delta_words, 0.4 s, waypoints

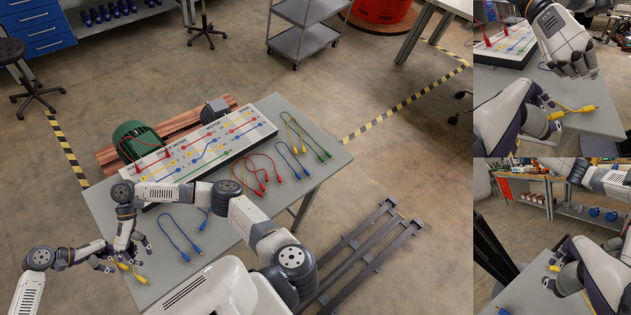R -274 944 288, 54 77 -35, -54 0 -84, 14, tips 15 27 124, 15 67 125, 7 44 74, -10 40 66, -21 39 59. L -380 1000 282, 58 76 -29, -45 0 -89, 13, tips 15 -27 124, 15 -66 125, 6 -44 74, -10 -40 66, -21 -39 59. Base. Camera 1043, 2 81 59, 100 -2 0

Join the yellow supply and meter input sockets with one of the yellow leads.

R right 0 close 1t500500500i499499500m500500500r500500500l500500500 L right 7 down 29 away 4 ccw 2 open 1t500500500i500500500m500500500l500500500 B500500500
